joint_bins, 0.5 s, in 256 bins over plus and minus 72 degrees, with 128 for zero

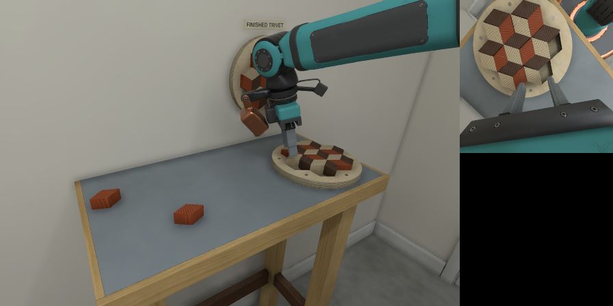R joints -22 -11 116 -11 84 -50, 486 125 66, -7 -24 -97, -96 27 0, 45. Camera -51 461 342, 85 -28 -44, -30 -95 2

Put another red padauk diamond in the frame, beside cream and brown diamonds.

109 134 122 134 126 141 104
